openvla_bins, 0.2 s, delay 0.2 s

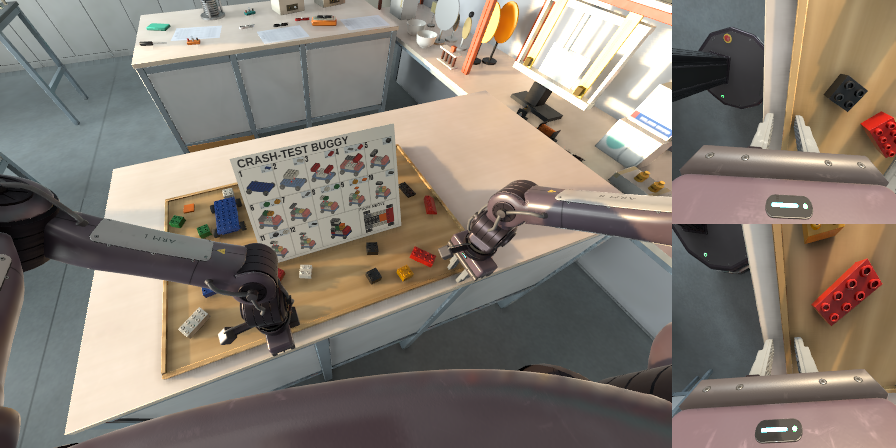R 327 130 728, 0 58 81, -34 -77 55, 30. L -123 261 634, 0 59 81, -34 -76 55, 30. Base. Head -8 54. Camera 687, 0 -59 -81

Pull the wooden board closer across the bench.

128 123 121 128 128 128 69 128 123 122 128 128 128 69 128 128 128 128 128
